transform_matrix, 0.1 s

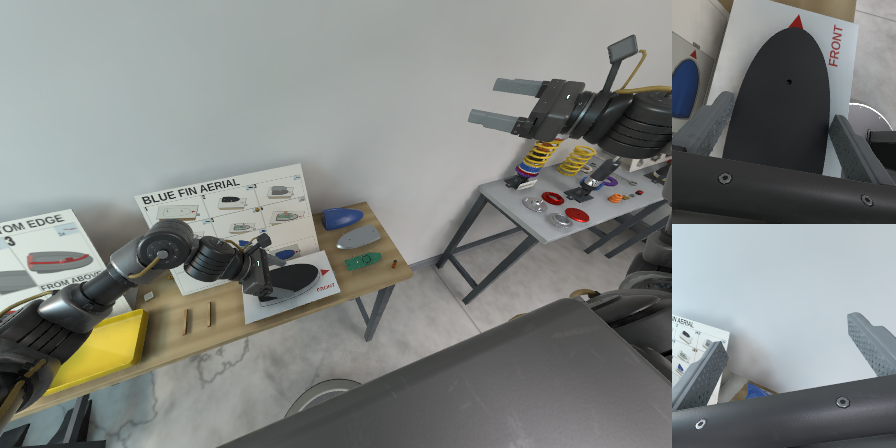R 464 -451 470, 86 50 -7, 50 -84 20, 110. L 453 12 73, 1 -61 -79, -100 -2 0, 88. Base. Camera 125 -26 633, 63 -22 -75, -32 -95 0
right matrix: -0.039 0.503 0.863 0.464 0.205 -0.842 0.499 -0.451 0.978 0.196 -0.070 0.470; gripper: 0.110
left matrix: 0.010 -1.000 0.014 0.453 -0.792 -0.016 -0.610 0.012 0.610 -0.005 -0.792 0.073; gripper: 0.088
base: 0.000 0.000 0.000

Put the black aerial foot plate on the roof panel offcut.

right matrix: -0.039 0.503 0.863 0.463 0.205 -0.842 0.500 -0.451 0.978 0.196 -0.070 0.470
left matrix: 0.009 -1.000 0.015 0.453 -0.792 -0.017 -0.610 0.012 0.610 -0.006 -0.792 0.072; gripper: 0.084
